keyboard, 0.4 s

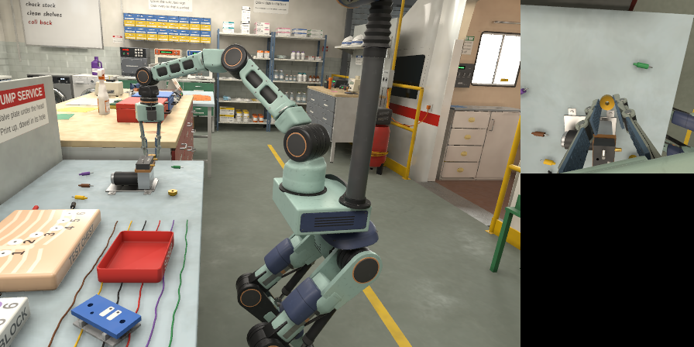R -403 361 1347, 0 100 0, 90 0 44, 28. Base. Camera 455, 1 31 95, 100 -5 0

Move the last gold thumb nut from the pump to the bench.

> a1 f55 w12 e4 x4
